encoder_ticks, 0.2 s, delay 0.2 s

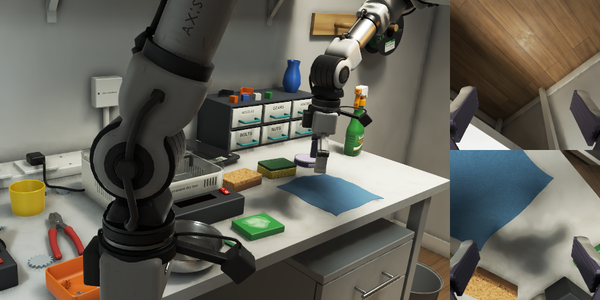R joints 138 80 128 -113 -53 50, 315 -453 105, 0 0 -100, 0 100 0, 96. L joints 115 0 95 0 -20 0, 563 248 125, 0 0 -100, 0 100 0, 96. Torso joints 733. Camera 470 630 477, 6 -95 -31, -99 -8 7
3622,2964,3510,759,1442,2615,96,3358,2049,3128,2046,1819,2049,96,733

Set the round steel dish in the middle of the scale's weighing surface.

3562,2844,3506,774,1550,2691,96,3356,2050,3125,2046,1818,2048,96,733
